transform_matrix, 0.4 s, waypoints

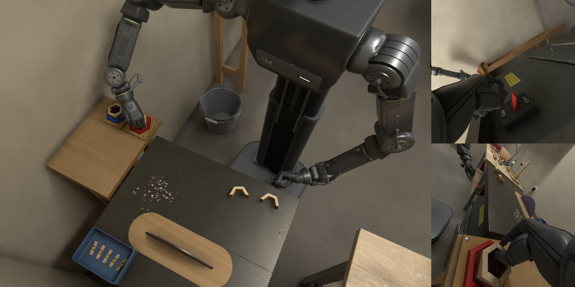R 368 -419 939, 5 3 -100, 40 91 5, 2, tips 12 29 104, 13 48 106, 6 38 52, -9 36 47, -18 35 43. L 247 117 780, 96 -14 -26, 14 99 0, 0, tips 28 -65 79, 24 -92 102, 4 -33 53, -8 -31 49, -19 -31 46. Base. Camera 691 181 1878, -39 -30 -87, -58 81 -2
right matrix: -0.913 0.404 0.049 0.368 0.406 0.913 0.032 -0.419 -0.032 0.049 -0.998 0.939; gripper: 0.002; thumb: 0.012 0.029 0.104; index: 0.013 0.048 0.106; middle: 0.006 0.038 0.052; ring: -0.009 0.036 0.047; little: -0.018 0.035 0.043
left matrix: -0.257 0.141 0.956 0.247 0.037 0.990 -0.136 0.117 -0.966 0.000 -0.260 0.780; gripper: 0.000; thumb: 0.028 -0.065 0.079; index: 0.024 -0.092 0.102; middle: 0.004 -0.033 0.053; ring: -0.008 -0.031 0.049; little: -0.019 -0.031 0.046
base: 0.000 0.000 0.000

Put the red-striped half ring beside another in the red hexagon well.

right matrix: -0.913 0.404 0.050 0.369 0.406 0.913 0.033 -0.419 -0.032 0.050 -0.998 0.939; gripper: 0.011; thumb: 0.013 0.022 0.105; index: 0.013 0.056 0.106; middle: 0.006 0.035 0.055; ring: -0.009 0.036 0.050; little: -0.018 0.034 0.044
left matrix: -0.257 0.141 0.956 0.247 0.036 0.990 -0.136 0.117 -0.966 -0.001 -0.260 0.780; thumb: 0.028 -0.066 0.079; ring: -0.008 -0.032 0.049; little: -0.018 -0.031 0.046
